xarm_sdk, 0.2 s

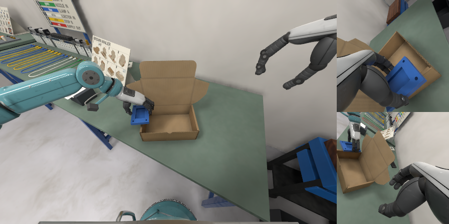R 418 -261 1154, 7 5 -100, 82 57 8, 51, tips 15 14 125, 21 80 126, 4 80 126. L 495 127 931, 14 1 -99, -11 99 0, 69, tips 15 -7 125, 21 -91 126, 4 -92 125. Base. Head 0 49. Camera 170 0 1302, 66 0 -75, 0 -100 0
right.set_servo_cartesian([417.9, -260.6, 1154.0, 175.1, 0.0, 124.8])
right.set_gripper_position(454)
right.move_thumb(15.3, 13.9, 124.8)
right.move_index(21.2, 80.3, 125.6)
right.move_middle(4.4, 79.9, 125.6)
left.set_servo_cartesian([494.5, 126.6, 931.5, -180.0, 7.9, -173.7])
left.set_gripper_position(613)
left.move_thumb(15.3, -7.1, 124.5)
left.move_index(21.1, -91.0, 125.5)
left.move_middle(3.6, -91.6, 125.2)
base.move(0.0, 0.0, 0.0)
head.move(0.1, 48.7)

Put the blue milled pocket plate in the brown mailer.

right.set_servo_cartesian([417.9, -260.6, 1153.7, 175.1, -0.1, 124.8])
right.set_gripper_position(453)
right.move_thumb(14.7, 14.4, 124.8)
right.move_index(21.2, 80.5, 125.6)
right.move_middle(4.4, 79.1, 125.4)
left.set_servo_cartesian([497.6, 79.5, 929.5, -180.0, 7.9, -177.2])
left.set_gripper_position(480)
left.move_thumb(17.3, -41.1, 118.5)
left.move_index(20.1, -69.0, 124.5)
left.move_middle(4.6, -80.6, 124.2)
base.move(0.0, 0.1, 0.0)
